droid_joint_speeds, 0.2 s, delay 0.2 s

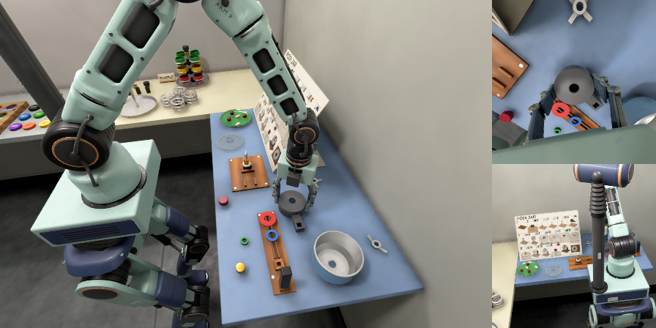R joints -7 41 -10 110 13 29 -72, 490 -5 842, 0 0 -100, 87 -49 0, 82. Torso joints 387. Base. Camera 320 -415 1435, 6 71 -70, 99 -14 -5

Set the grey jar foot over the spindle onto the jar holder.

[-0.43, -0.48, -0.09, 0.26, -0.12, 0.21, 0.42, 0.45, 0.000, 0.000, 0.000, 0.00]
